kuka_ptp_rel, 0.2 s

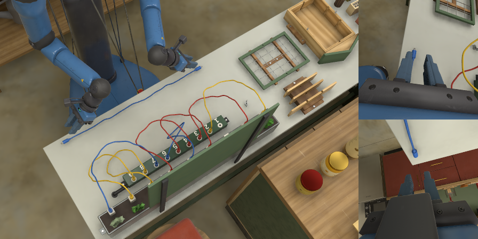R joints -14 -16 114 -46 -104 -82, 338 -309 94, 4 -70 -71, 100 -2 7, 26. L joints -26 -13 113 -45 -108 -73, 348 252 95, 11 70 -71, 99 -1 14, 26. Torso joints 756. Base. Camera 997 -348 1620, -28 25 -93, 56 83 6

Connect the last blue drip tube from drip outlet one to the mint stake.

R: PTP_REL {A1 -2.49, A2 1.82, A3 -7.99, A4 -2.35, A5 0.02, A6 3.32}
L: PTP_REL {A1 -1.12, A2 3.05, A3 -9.04, A4 -1.09, A5 -0.93, A6 -0.20}
